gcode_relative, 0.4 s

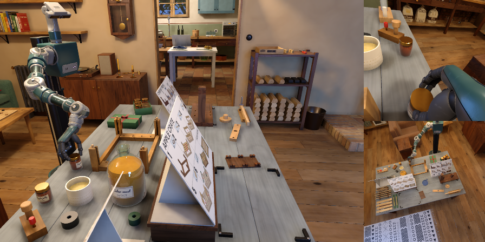R 653 -557 69, 38 -15 -91, -34 -94 1, 42, tips 15 18 124, 24 74 125, 6 75 125, -10 41 58, -21 40 53. Base. Camera 1496 -1246 656, -36 84 -40, 92 39 -1

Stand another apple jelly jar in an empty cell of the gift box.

G91 G1 X0.5 Y0.0 Z32.8 A0.0 B0.0 C0.0 S27.2
M100 (ring) -0.9 0.7 -0.3
M100 (little) -0.4 0.9 -1.8
